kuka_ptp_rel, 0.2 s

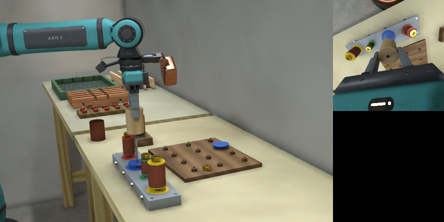R joints 14 -15 104 0 91 -14, 491 -107 193, 0 0 -100, 0 100 0, 49. Camera 338 -1430 517, 18 95 -24, 98 -19 -5

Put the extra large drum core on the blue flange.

PTP_REL {A1 0.09, A2 -0.13, A3 0.94, A4 0.00, A5 -0.81, A6 -0.09}
GRIP(39.5)
